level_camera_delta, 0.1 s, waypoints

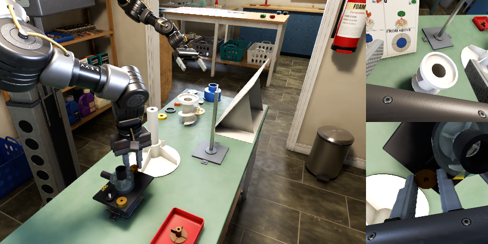R -142 510 592, 0 100 -1, -85 0 -52, 27. L 62 371 1140, 42 41 -81, -84 -17 -52, 110. Base. Camera 1356, 1 51 86, 100 -2 0

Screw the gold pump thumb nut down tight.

R503500501500576500489 L500500501 B500500499
